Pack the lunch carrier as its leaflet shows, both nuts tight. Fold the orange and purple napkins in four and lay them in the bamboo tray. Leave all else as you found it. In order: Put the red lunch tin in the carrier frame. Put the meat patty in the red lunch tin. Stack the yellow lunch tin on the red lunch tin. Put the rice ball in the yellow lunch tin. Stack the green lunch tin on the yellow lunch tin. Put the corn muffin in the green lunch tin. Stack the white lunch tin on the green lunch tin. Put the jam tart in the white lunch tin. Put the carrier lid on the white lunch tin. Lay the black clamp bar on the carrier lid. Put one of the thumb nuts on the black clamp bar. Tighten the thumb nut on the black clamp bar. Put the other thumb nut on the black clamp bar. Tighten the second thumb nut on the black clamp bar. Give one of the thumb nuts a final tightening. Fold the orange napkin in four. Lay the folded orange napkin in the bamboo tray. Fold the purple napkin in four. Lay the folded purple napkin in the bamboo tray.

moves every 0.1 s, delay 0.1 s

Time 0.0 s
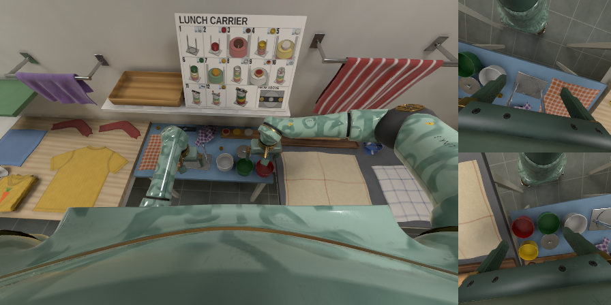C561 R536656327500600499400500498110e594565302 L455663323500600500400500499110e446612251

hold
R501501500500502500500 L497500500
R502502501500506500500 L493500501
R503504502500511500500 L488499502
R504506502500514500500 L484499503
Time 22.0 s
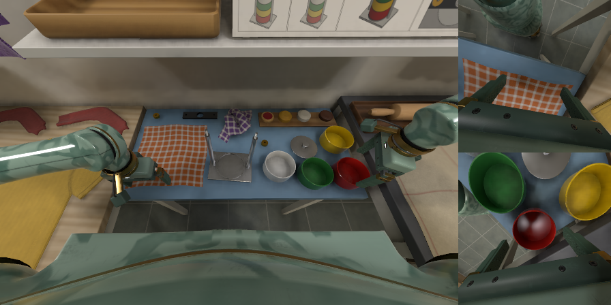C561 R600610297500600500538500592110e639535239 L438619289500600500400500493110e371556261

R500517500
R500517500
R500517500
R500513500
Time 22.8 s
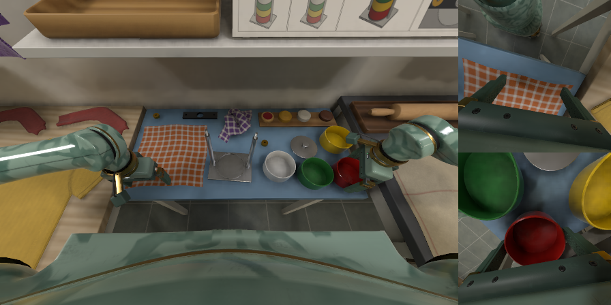C561 R600623296500600500538500592110e639540242 L438619289500600500400500493110e371556261

hold
R500499500500500500496
hold
R500500500500500500496
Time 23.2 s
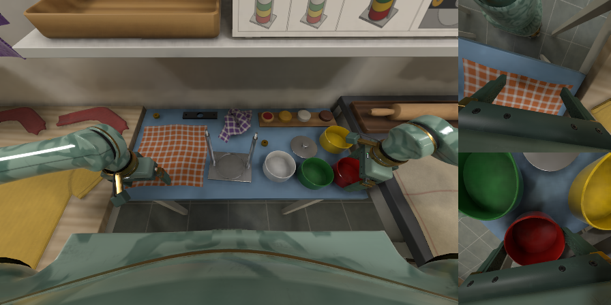C561 R600622297500600500538500592106e639540242 L438619289500600500400500493110e371556261

R500500499
R500500499500500500496
hold
hold
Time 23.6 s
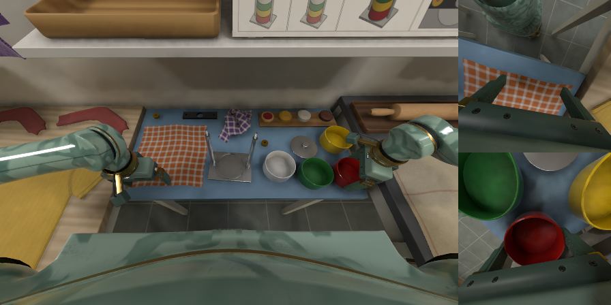C561 R600623296500600500538500592101e639540242 L438619289500600500400500493110e371556261

hold
R500492500500500500496
R499484500
R499476500
R498470500
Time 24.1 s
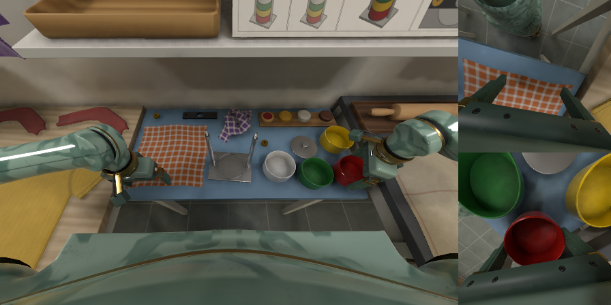C561 R600618297500600500538500593101e639539241 L438619289500600500400500493110e371556261

R493469501
R485472501500500499500
R473481502
R463489503
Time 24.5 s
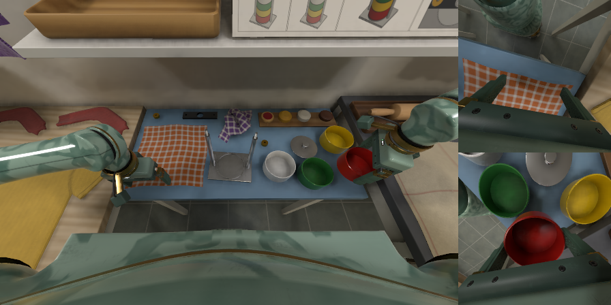C561 R595605297501600500538499592101e639537241 L438619289500600500400500493110e371556261

R459495504e492523533
R457498504
R457498504
R457498503500500501500
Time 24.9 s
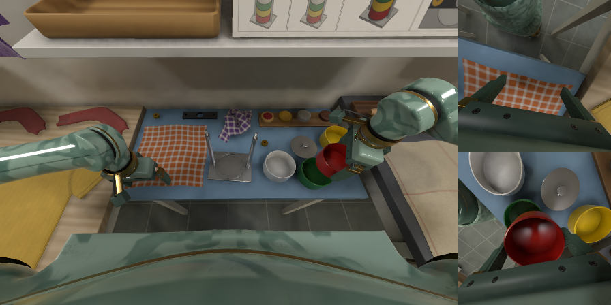C561 R577603299501600500538499592101e636546254 L438619289500600500400500493110e371556261

R457498500
R457498497
R458497495
R459496492
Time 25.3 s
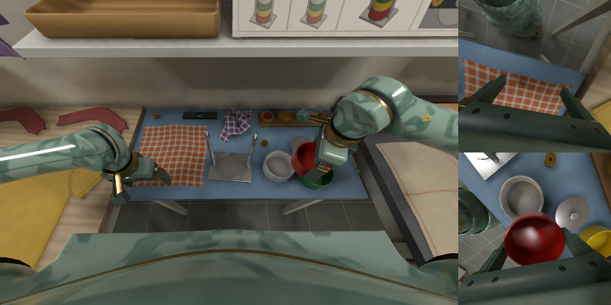C561 R558603299501600500538499592101e626556271 L438619289500600500400500493110e371556261

R459496490e469507535
R458496490e467502536
R459496489e465498534
R460497486e463495531
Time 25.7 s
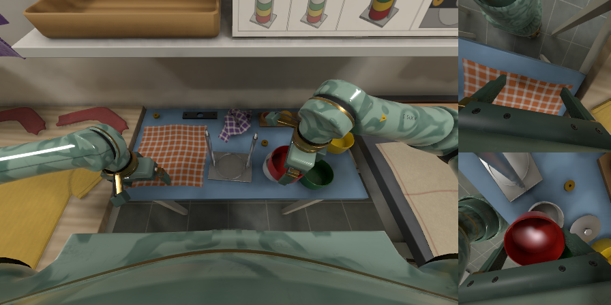C561 R539601294501600501538499592101e612559287 L438618288500600500400500493110e371556261

R461498483e461495528 L500499499
R461499482e459495526
R461499483e456499522
R460499485499500501500e455499518
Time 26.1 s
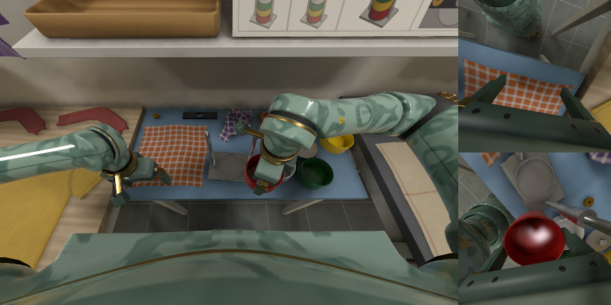C561 R522601287501600501538499593101e594556301 L438618288500600500400500493110e371556261

R459499489e454496515
R460499493
R467500496
R476500498
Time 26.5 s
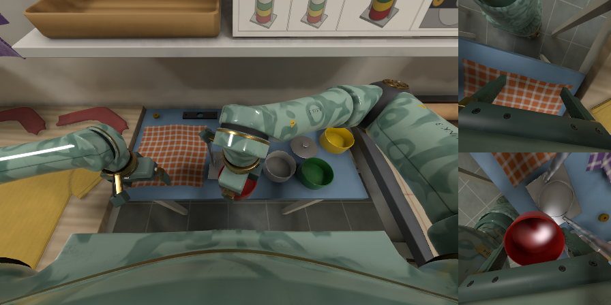C561 R507601283501600500538500592101e574555307 L438618288500600500400500493110e371556261

R488499499
R497499499
hold
hold
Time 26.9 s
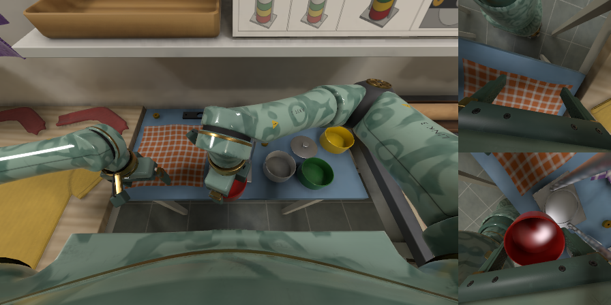C561 R500601283500600500538500592101e567556308 L438618288500600500400500493110e371556261

L500500500
R500499502 L500500502 B498500500
R500499506 L500499506 B495500500
R500499508 L500499508 B491500500
R500499510 L501499510 B489500500
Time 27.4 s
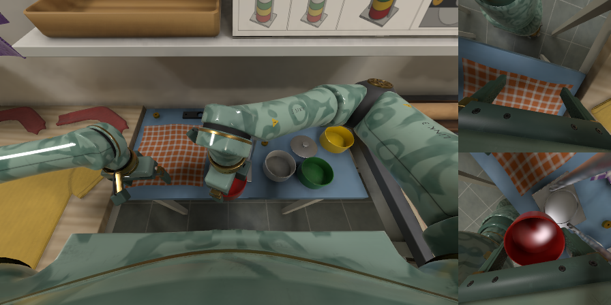C561 R500601283500600500538500593101e567555307 L438619289500600499400500493110e371556261

R500499511 L500499511 B488500500
R500499512 L500500512 B488500500
R500499511 L500500510 B489500500
R501499508 L500499507 B491500500
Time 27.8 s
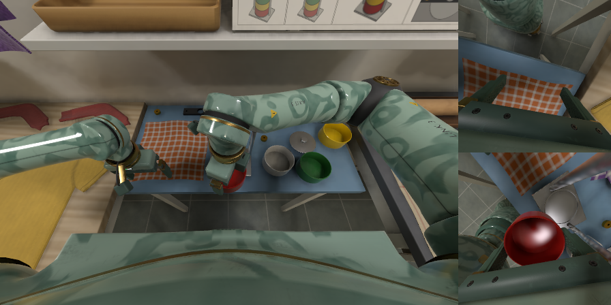C561 R500601289500600500538500593101e569554308 L438618295500600500400500493110e373556264

R500499504 L500500505 B495500500
R500500502
R500500501
hold
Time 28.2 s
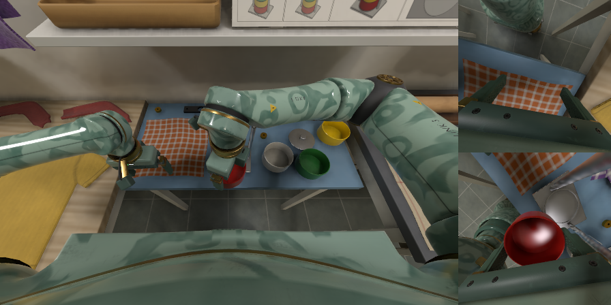C561 R500601291500600500538500592101e570554308 L438618297500600500400500493110e373557265

L500499499
hold
hold
hold
Re500494501
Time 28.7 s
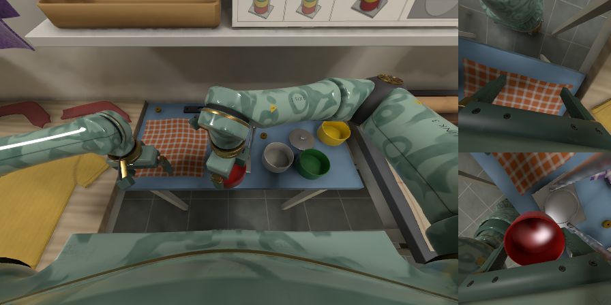C561 R500601291500600500538500592101e570554308 L438618297500600500400500493110e373557265

Re501485503
Re501480504
Re500484503
hold
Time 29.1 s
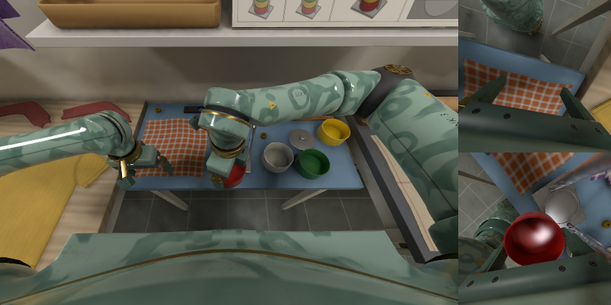C561 R500601291500600500538500593101e570548309 L438619297500600500400500493110e373557265

hold
R501499504
R501499509
R502499514
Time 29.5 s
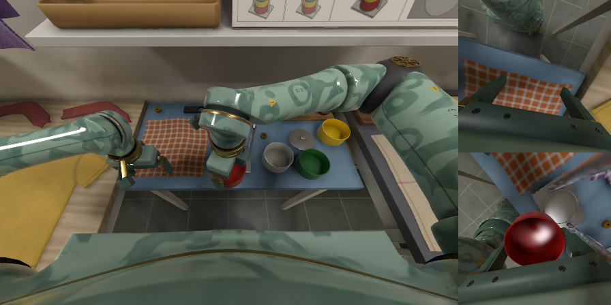C561 R500601292500600500538500592101e570546310 L438618297500600500400500493110e373557265

R503499518
R503499521
R502499522
R502499522
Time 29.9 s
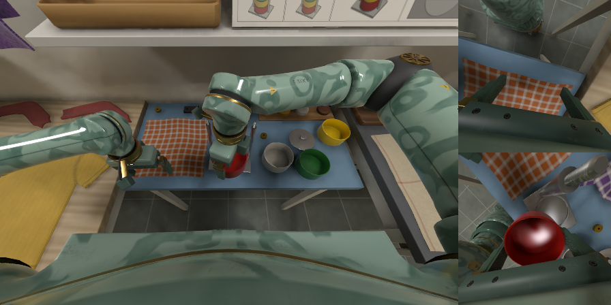C561 R501601300500600500538500592101e573545310 L438618297500600500400500493110e373557265

R502499522
R502500521
R502502520
R501509513
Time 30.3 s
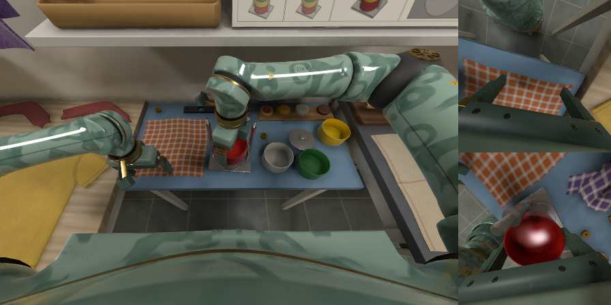C561 R502601309500600500538500593101e574543310 L438618297500600500400500493110e373557265

R501516506
R500519502
R500519500
R500519499
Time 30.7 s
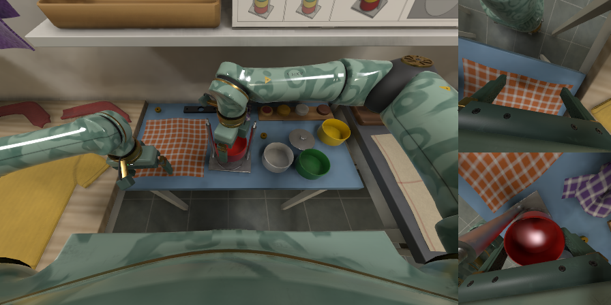C561 R502607314500600500538500592101e574547309 L438618297500600500400500493110e373557265

R500519499
R500515500
R500510500
R500505499
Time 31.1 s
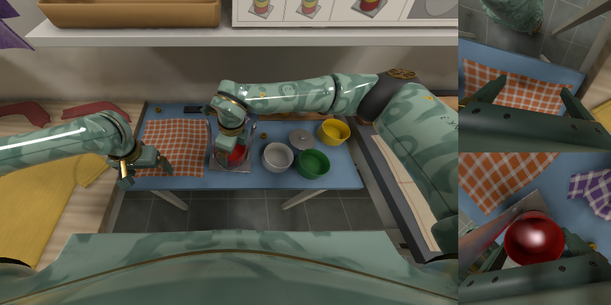C561 R502615314500600500538500593101e574551308 L438618297500600500400500493110e373557265

hold
hold
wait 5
R501500499
R501501499500500501500
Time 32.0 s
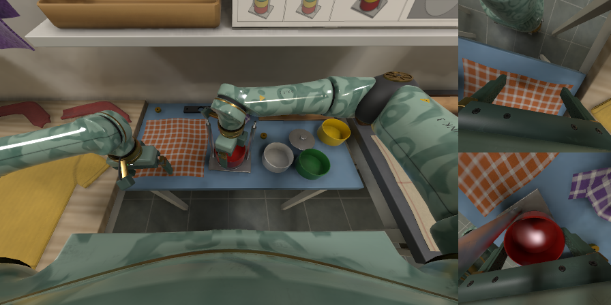C561 R502617314500600500538500592101e574552308 L438618297500600500400500493110e373557265

R501502499
R501503499
R501503499
R500503499
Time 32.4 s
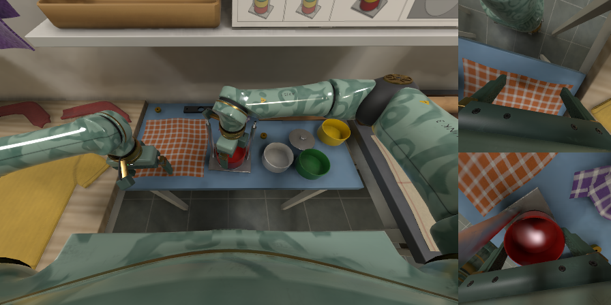C561 R502618313499600500538501593101e574553308 L438618297500600500400500493110e373557265

R500503500
R500503500
R500502499
R500501499
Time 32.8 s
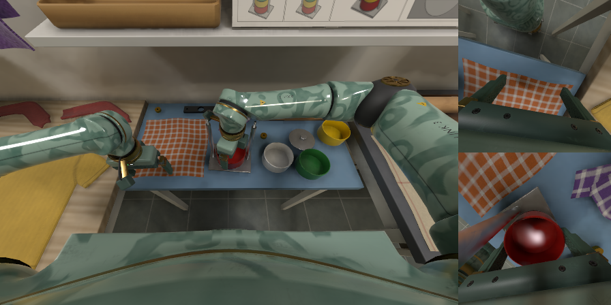C561 R503620313499600500538500592101e574554308 L438618297500600500400500493110e373557265

hold
hold
R500501500500501500510
hold
R500500499
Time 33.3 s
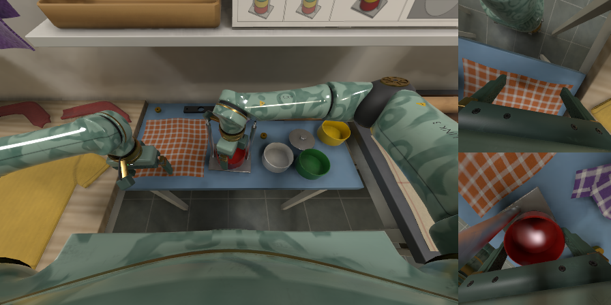C561 R502620314500600500539500592110e574554308 L438618297500600500400500493110e373557265

hold
hold
hold
R500496500
R500491500
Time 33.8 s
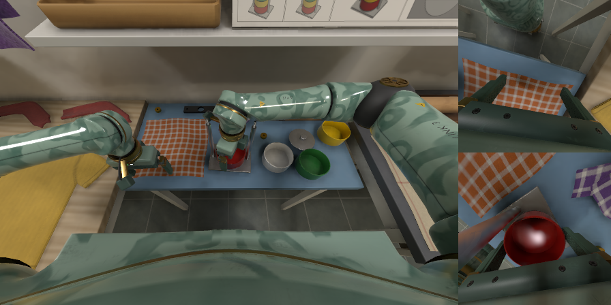C561 R502620313500600500539500592110e574554307 L438618297500600500400500493110e373557265

R500485499
R500479499
R500475500e501488502
R500474500e501488502
